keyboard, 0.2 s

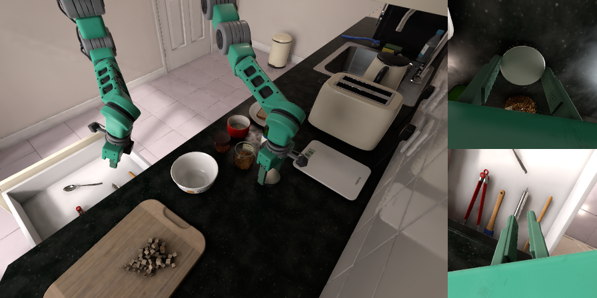R -355 621 496, -37 93 1, 7 2 100, 18. L 165 622 458, 0 100 0, -75 0 -66, 69. Base. Camera 784, 2 73 68, 100 -2 0

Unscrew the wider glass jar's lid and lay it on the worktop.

R> a36 f33 w10 q7 j5 L> z21
